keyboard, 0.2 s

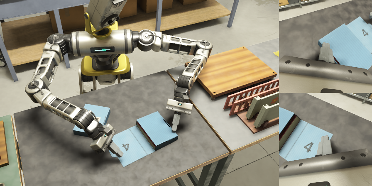R -65 959 612, 65 71 -27, -36 -3 -93, 0. L 171 956 745, -22 67 -71, -96 -1 29, 0. Base. Camera 1804, 1 70 71, 100 -2 0

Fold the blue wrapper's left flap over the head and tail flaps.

R> a11 f11 s11 k1 e6 j1
